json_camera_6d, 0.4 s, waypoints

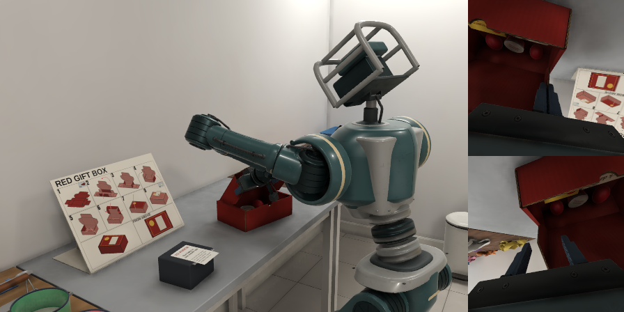R 184 90 1626, -48 43 76, -80 14 -59, 60. L 18 126 1489, -51 44 74, -76 18 -62, 2. Base. Camera 1390, -2 -97 -23
{"right": {"position": [0.184, 0.090, 1.626], "rotation": [0.357, 0.892, -0.278, -0.799, 0.137, -0.586], "gripper": 0.060}, "left": {"position": [0.018, 0.126, 1.489], "rotation": [0.402, 0.883, -0.242, -0.761, 0.176, -0.624], "gripper": 0.002}, "base": [0.000, 0.000, 0.000]}

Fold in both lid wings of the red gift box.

{"right": {"position": [0.188, 0.086, 1.620], "rotation": [0.359, 0.892, -0.275, -0.798, 0.140, -0.586], "gripper": 0.060}, "left": {"position": [0.019, 0.128, 1.490], "rotation": [0.407, 0.878, -0.252, -0.765, 0.177, -0.619], "gripper": 0.000}, "base": [0.000, 0.000, 0.000]}
